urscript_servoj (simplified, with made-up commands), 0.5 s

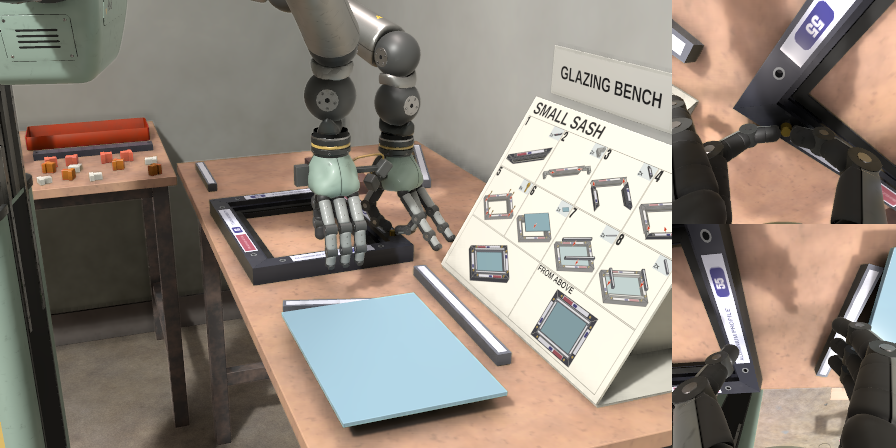R joints 97 28 -124 109 -59 -4 -115, 457 -143 79, 0 0 -100, 25 -97 0, 99, tips 0 -59 145, 23 58 147, 0 58 147, -23 58 147. L joints 80 0 -108 57 -69 2 108, 577 -4 36, -1 -1 -100, -75 66 1, 8, tips 0 15 128, 23 -99 133, 0 -11 130, -23 -100 132. Torso joints 802. Base. Camera 365 -1301 548, 8 93 -35, 100 -9 -1
right: servoj([1.6961, 0.4816, -2.1726, 1.9086, -1.0211, -0.0695, -2.0153])
right: rq_move(55)
right: set_thumb([0.000, -0.059, 0.145])
right: set_index([0.023, 0.058, 0.147])
right: set_middle([0.000, 0.058, 0.147])
right: set_ring([-0.023, 0.058, 0.147])
left: servoj([1.3969, -0.0051, -1.8927, 0.9924, -1.2074, 0.0359, 1.8770])
left: rq_move(238)
left: set_thumb([0.000, 0.015, 0.128])
left: set_index([0.023, -0.099, 0.133])
left: set_middle([0.000, -0.011, 0.130])
left: set_ring([-0.023, -0.100, 0.132])
set_torso([0.802])
set_base([0.000, 0.000, 0.0000])

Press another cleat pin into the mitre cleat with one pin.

right: rq_move(53)
right: set_ring([-0.023, 0.058, 0.146])
left: servoj([1.4194, 0.0089, -1.8739, 1.0238, -1.2313, 0.0360, 1.8894])
left: rq_move(214)
left: set_thumb([0.000, 0.020, 0.129])
left: set_index([0.023, -0.103, 0.129])
left: set_middle([0.000, -0.018, 0.131])
left: set_ring([-0.023, -0.101, 0.131])
set_base([0.000, 0.000, -0.0004])
